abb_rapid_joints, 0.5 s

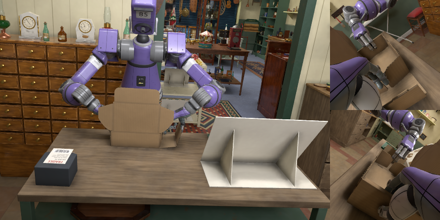R joints 52 38 -28 99 87 -78 -57, 455 -119 47, 2 19 -98, 6 98 19, 5, tips 16 40 123, 24 59 125, 6 60 124, -10 43 56. L joints 63 46 -39 94 94 -80 -62, 464 165 55, 0 -9 -100, 2 100 -9, 54, tips 15 -11 124, 24 -80 125, 7 -81 125, -10 -41 66. Torso joints 447. Base. Camera 1776 21 630, -94 7 -33, 5 100 7
T_ROB_R: MoveAbsJ [52.4,38.3,-27.7,99.2,86.5,-78.3,-56.5], vmax, fine, tool0;
T_ROB_R: g_MoveTo 4.9;
T_ROB_R: Set_thumb [15.8,39.8,123.0];
T_ROB_R: Set_index [23.7,59.1,124.6];
T_ROB_R: Set_middle [6.3,60.2,124.2];
T_ROB_R: Set_ring [-10.4,43.5,56.0];
T_ROB_L: MoveAbsJ [62.8,45.7,-38.5,93.7,94.0,-79.9,-62.2], vmax, fine, tool0;
T_ROB_L: g_MoveTo 54.0;
T_ROB_L: Set_thumb [14.9,-11.4,124.2];
T_ROB_L: Set_index [24.2,-80.2,125.4];
T_ROB_L: Set_middle [7.4,-80.6,124.9];
T_ROB_L: Set_ring [-10.0,-40.6,66.1];
Set_torso [446.6];
Set_base [0.0,0.0,0.0];

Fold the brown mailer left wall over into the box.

T_ROB_R: MoveAbsJ [52.2,37.9,-28.3,97.9,86.2,-78.4,-57.1], vmax, fine, tool0;
T_ROB_R: g_MoveTo 0.0;
T_ROB_R: Set_thumb [16.5,52.9,118.0];
T_ROB_R: Set_index [22.6,52.9,122.6];
T_ROB_R: Set_middle [5.5,54.7,122.6];
T_ROB_R: Set_ring [-10.4,43.2,56.0];
T_ROB_L: MoveAbsJ [67.1,43.2,-43.7,96.6,85.2,-82.2,-54.1], vmax, fine, tool0;
T_ROB_L: g_MoveTo 39.8;
T_ROB_L: Set_thumb [15.3,-16.9,124.3];
T_ROB_L: Set_index [23.5,-80.7,125.4];
T_ROB_L: Set_middle [6.1,-80.1,125.2];
T_ROB_L: Set_ring [-10.0,-40.9,65.9];
